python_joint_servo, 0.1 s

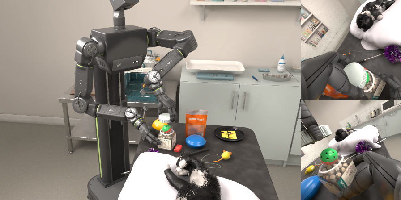R joints -4 14 -34 102 -47 -38 136, 500 -62 42, 67 61 -43, 67 -74 0, 72, tips 13 -5 104, 20 81 106, 6 79 105, -8 36 47, -18 35 43. L joints 98 4 -118 94 59 -73 115, 521 -44 156, 0 0 -100, -98 -22 0, 60, tips 13 -1 105, 20 -73 106, 5 -73 106, -8 -36 47, -18 -35 43. Torso joints 837. Camera 1470 -837 783, -74 55 -40, 60 80 -1
right.servo_j([-0.075, 0.237, -0.593, 1.774, -0.826, -0.662, 2.374])
right.gripper.move(0.072)
right.move_thumb(0.013, -0.005, 0.104)
right.move_index(0.020, 0.081, 0.106)
right.move_middle(0.006, 0.079, 0.105)
right.move_ring(-0.008, 0.036, 0.047)
right.move_little(-0.018, 0.035, 0.043)
left.servo_j([1.715, 0.063, -2.065, 1.641, 1.025, -1.276, 2.000])
left.gripper.move(0.060)
left.move_thumb(0.013, -0.001, 0.105)
left.move_index(0.020, -0.073, 0.106)
left.move_middle(0.005, -0.073, 0.106)
left.move_ring(-0.008, -0.036, 0.047)
left.move_little(-0.018, -0.035, 0.043)
torso.move(0.837)

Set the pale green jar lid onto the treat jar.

right.servo_j([-0.075, 0.238, -0.593, 1.774, -0.824, -0.662, 2.374])
right.gripper.move(0.058)
right.move_thumb(0.013, -0.004, 0.104)
right.move_middle(0.006, 0.078, 0.105)
right.move_ring(-0.009, 0.036, 0.047)
right.move_little(-0.018, 0.036, 0.043)
left.gripper.move(0.044)
left.move_thumb(0.014, -0.020, 0.105)
left.move_index(0.020, -0.066, 0.106)
left.move_middle(0.005, -0.063, 0.105)
left.move_ring(-0.009, -0.036, 0.046)
